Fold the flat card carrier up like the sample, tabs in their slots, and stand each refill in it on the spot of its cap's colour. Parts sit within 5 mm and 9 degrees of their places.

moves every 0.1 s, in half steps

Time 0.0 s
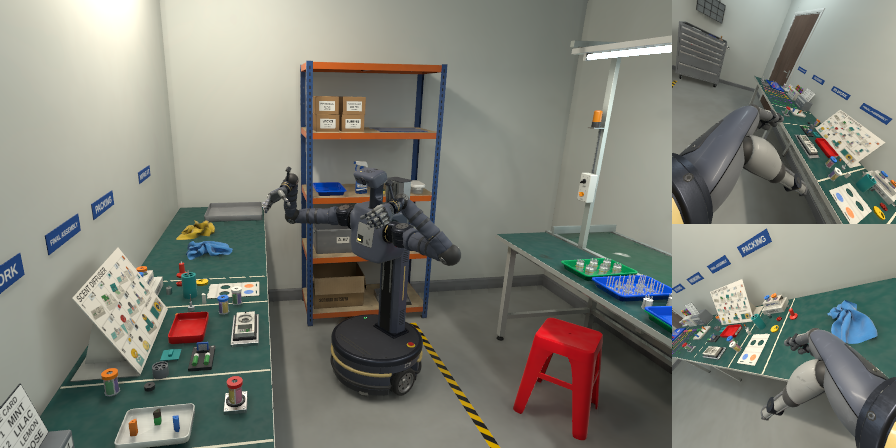C517 R427635793524552418403509478096t515488623i521606624m504606625r487607622l472604602e436673886 L532621692410537478484519597096t515512623i521394624m504394625r487393622l472396602e624662701

hold
R500498500 L500498500
R500492500e500492500 L500492500e500492500
R500484500e500482500 L500482500e502482502
R500474500e500474502 L500474500e502472502
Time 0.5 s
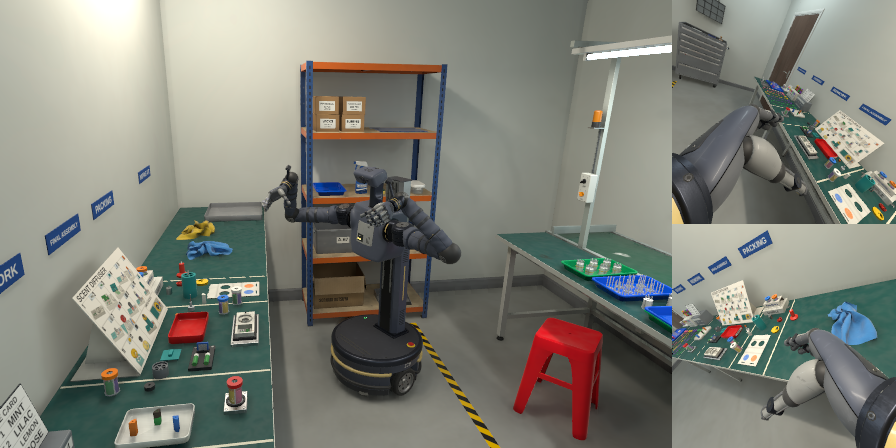C517 R427632793524552418403510478096t515488623i521606624m504606625r487607622l472604602e436671886 L532618692410537478484519597096t515512623i521394624m504394625r487393622l472396602e624660701

R500468500e500468500 L500468500e498470498
R500460500e500462498 L500462500e492466495
R500454500e500458496 L500454500e490460495
R500448500e498452494 L500448500e487456493
R502454502e500456498 L500452502e494458496
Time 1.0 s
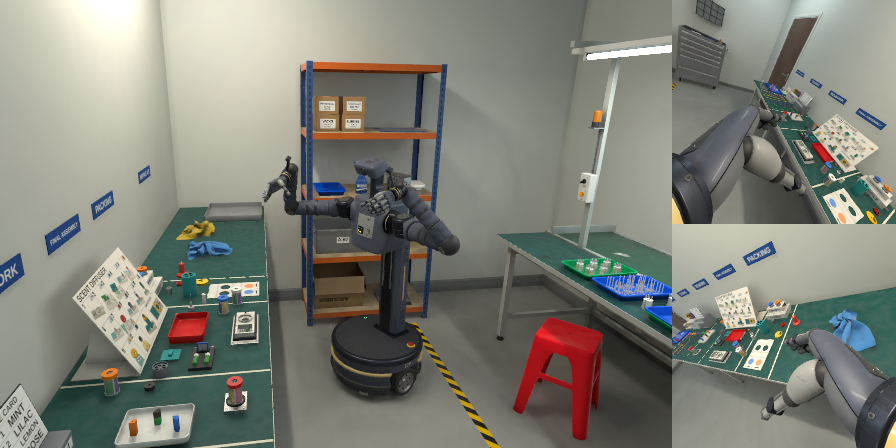C517 R427620793524552418403509478096t515488623i521606624m504606625r487607622l472604602e436660885 L532605692410537478484519597096t515512623i521394624m504394625r487393622l472396602e622650700

R502458500e500458500 L500458502e500458500
R500458500e500458502 L500460500e502458502
R500458500e500458500 L500458500e498460500
R500462500e500462500 L500460500e500462500
R500464500e500464500 L500464500e500464500
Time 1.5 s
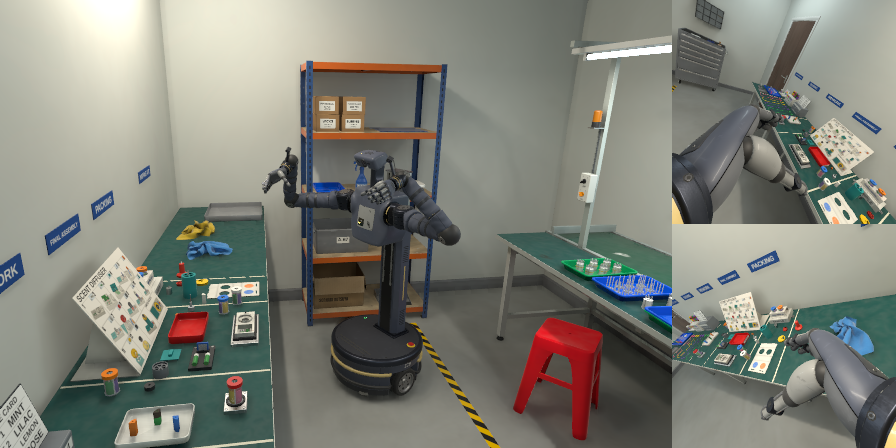C517 R427609793524552418403510478096t515488623i521606624m504606625r487607622l472604602e436649885 L532594692410538478484519597096t515512623i521394624m504394625r487393622l472396602e621639699

R500464500e500466500 L502464500e500466500
R500464500e500464500 L500464500e500464500
R500466500e500466502 L500468500e504464502
R500466502e500466500 L500466500e502464502
R500468502e500468500 L500466502e500466500
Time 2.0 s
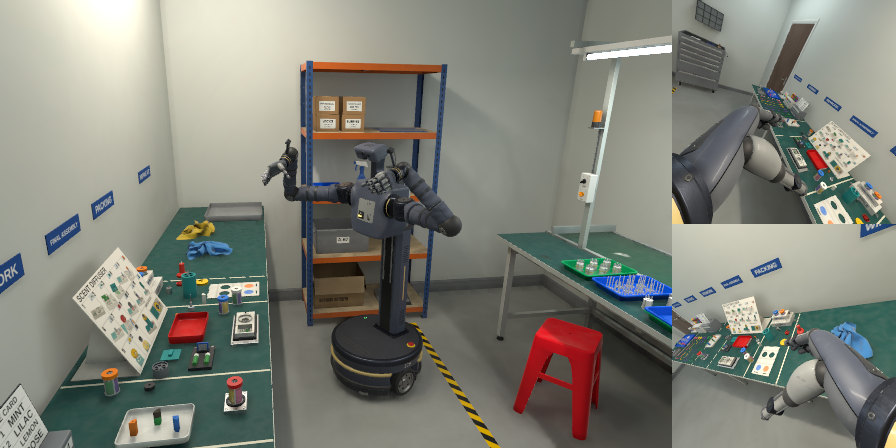C517 R427599793524552418403510478096t515488623i521606624m504606625r487607622l472604602e436639885 L532585692410538478484519597096t515512623i521394624m504394625r487393622l472396602e622629700

R500468500e500470500 L500468502e498470498
R500466500e500466500 L500466500e498468498
R500466500e500466502 L500468498e504464502
R500466500e500466502 L500466500e504464502
R502466500e500466500 L500464502e498466498
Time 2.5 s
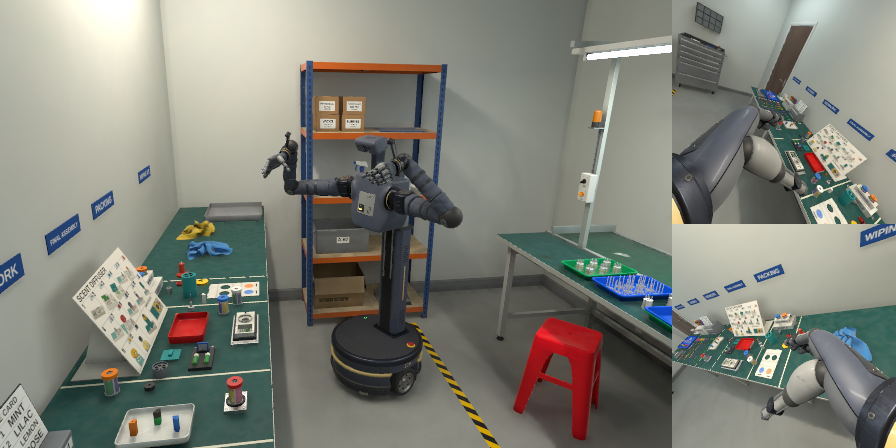C517 R427590793524552418403509478096t515488623i521606624m504606625r487607622l472604602e436630885 L532575692410537478484519597096t515512623i521394624m504394625r487393622l472396602e622620700

R500464500e500464498 L500464500e498466498
R500464500e500464500 L500464500e504462502
R500462500e500462500 L500462500e502462502
R500466500e500466500 L502466500e500466500
R500466500e500466500 L500466500e500466500
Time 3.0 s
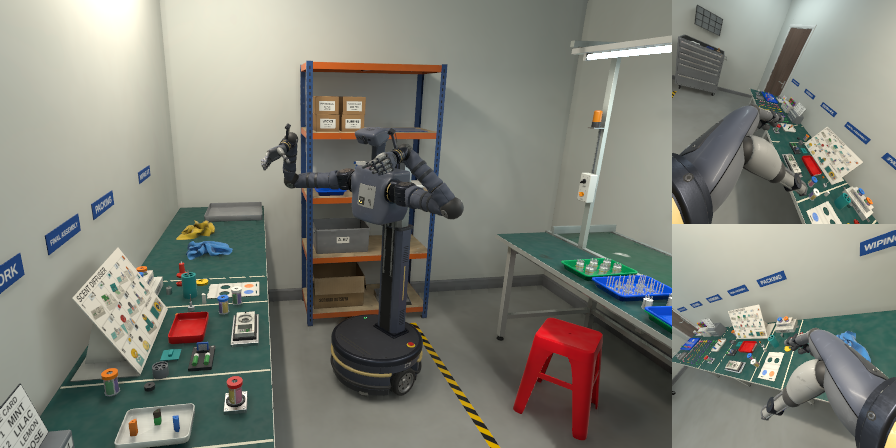C517 R427580793524552418403510478096t515488623i521606624m504606625r487607622l472604602e436620885 L532566692410538478484519597096t515512623i521394624m504394625r487393622l472396602e621610699

R500464500e500464502 L500464500e502462500
R500464500e500462502 L500462500e504460500
R500460500e500460500 L500460502e500460500
R500458500e500460498 L500458502e498460498
R500458500e500458500 L500458500e500458500
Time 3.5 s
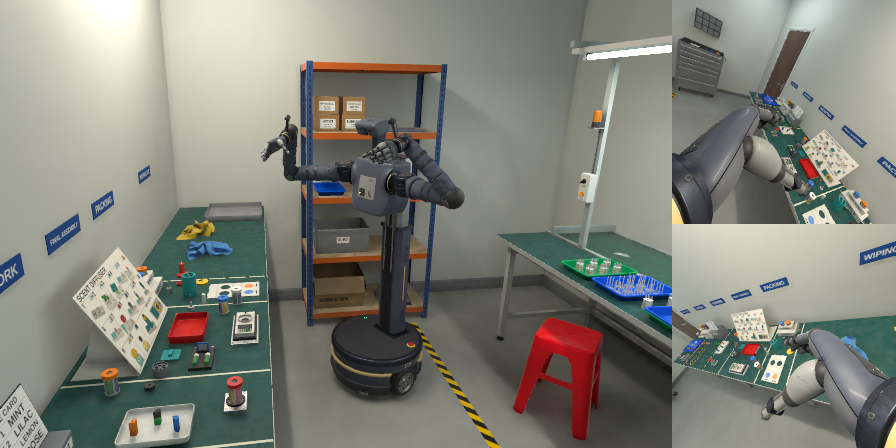C517 R427569793524552418403510478096t515488623i521606624m504606625r487607622l472604602e436609885 L532554692410537478484519597096t515512623i521394624m504394625r487393622l472396602e621599699

R500460500e500458504 L500460500e506456504
R500466502e502464502 L500466500e508462503
R502474502e502470506 L502474500e519462511
R502482500e502478506 L500482500e517472509
R500490500e500490502 Le504488502
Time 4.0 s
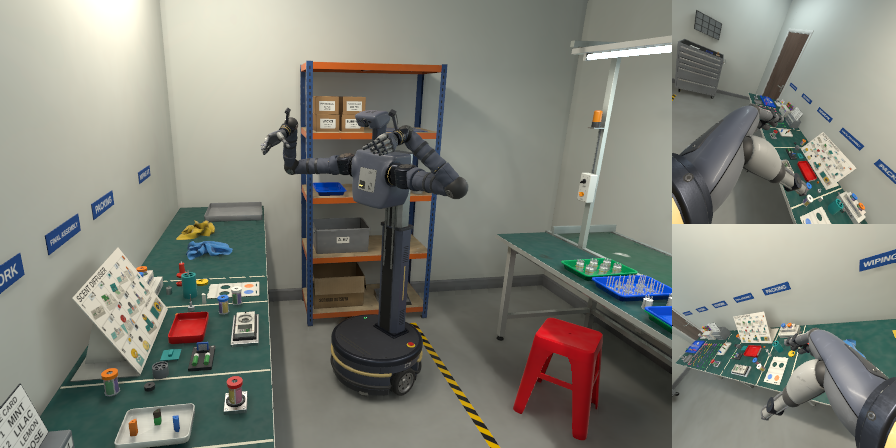C517 R427561793524552418403509478096t515488623i521606624m504606625r487607622l472604602e437600886 L532547692410537478484519597096t515512623i521394624m504394625r487393622l472396602e625589701

L500496500
hold
hold
hold
hold
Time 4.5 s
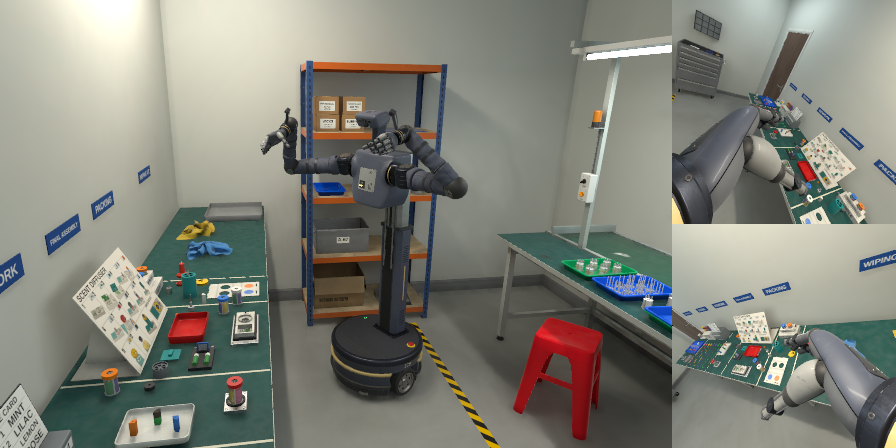C517 R427561793524552418403509478096t515488623i521606624m504606625r487607622l472604602e436600886 L532547692410537478484519597096t515512623i521394624m504394625r487393622l472396602e624589701

B503500498
B511500493
B522500484
B534499476
L486504495 B544499469
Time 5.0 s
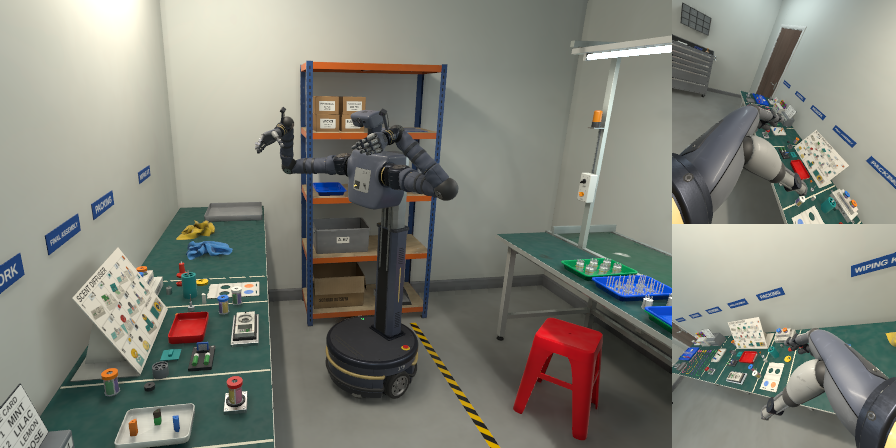C517 R417561794519552416402509484096t515488623i521606624m504606625r487607622l472604602e432600886 L516547688409537483489519598096t515512623i521394624m504394625r487393622l472396602e611589693

R490504499 B552498465
R494502500 B558498460
B562498458
B564497457
B564497456
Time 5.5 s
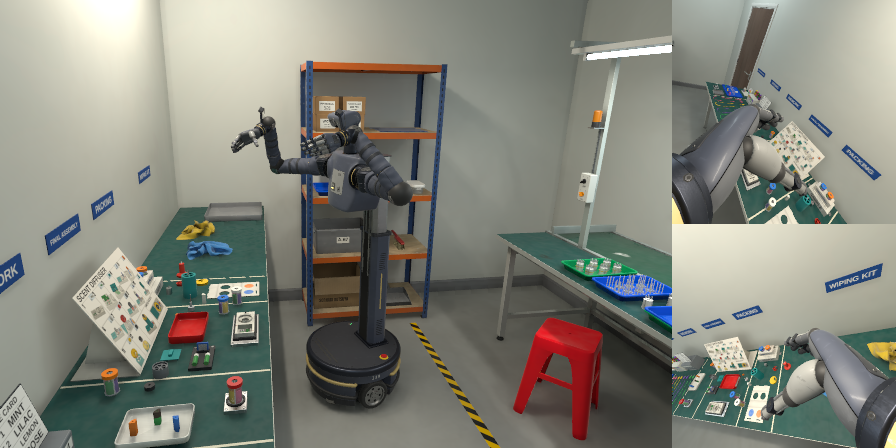C517 R385561800505552415400509500096t515488623i521606624m504606625r487607622l472604602e416600888 L465547679407537498505519598096t515512623i521394624m504394625r487393622l472396602e562589669

B561498459
B555498464
B548498467
B539499473
B529499481
